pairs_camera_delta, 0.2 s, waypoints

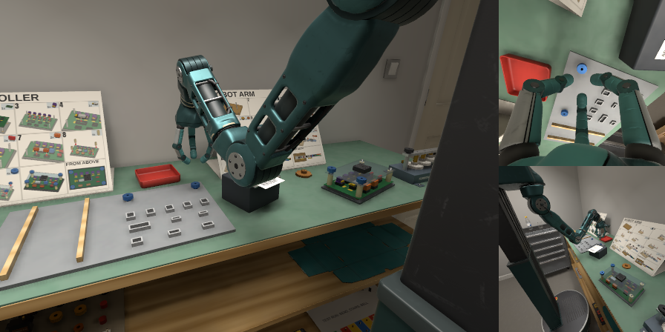R -154 -26 775, -3 93 36, 30 35 -89, 32, tips 0 -24 152, 21 12 153, -21 12 152. Base. Camera 365, 3 -93 -36

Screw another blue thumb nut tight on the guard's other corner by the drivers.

position x=-2 y=+27 z=+11 rotation rx=+0.1 ry=-3.9 rz=-1.5 grip=-1 thumb thumb_x=+0 thumb_y=+0 thumb_z=+0 index index_x=+0 index_y=+0 index_z=+0 middle middle_x=+1 middle_y=+0 middle_z=+0 | base forward=+0 left=+0 turn_left=+0.0
